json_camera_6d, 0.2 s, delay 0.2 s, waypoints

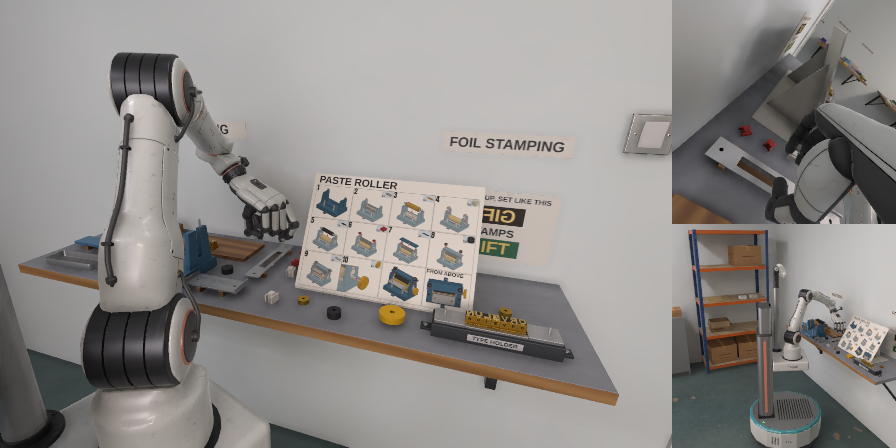R -182 48 1008, 1 95 31, 95 9 -29, 27, tips 23 33 154, 23 100 157, 9 61 105, -14 57 94, -30 55 85. Base. Camera 452, 2 -95 -33
{"arm": {"position": [-0.182, 0.048, 1.008], "rotation": [0.305, -0.301, 0.903, 0.952, 0.087, -0.292], "gripper": 0.027, "thumb": [0.023, 0.033, 0.154], "index": [0.023, 0.100, 0.157], "middle": [0.009, 0.061, 0.105], "ring": [-0.014, 0.057, 0.094], "little": [-0.030, 0.055, 0.085]}, "base": [0.000, 0.000, 0.000]}

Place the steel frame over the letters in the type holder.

{"arm": {"position": [-0.183, 0.064, 1.020], "rotation": [0.303, -0.307, 0.902, 0.953, 0.093, -0.289], "gripper": 0.026, "thumb": [0.023, 0.032, 0.155], "index": [0.023, 0.100, 0.157], "middle": [0.009, 0.062, 0.105], "ring": [-0.014, 0.057, 0.094], "little": [-0.030, 0.056, 0.084]}, "base": [0.000, 0.000, 0.000]}
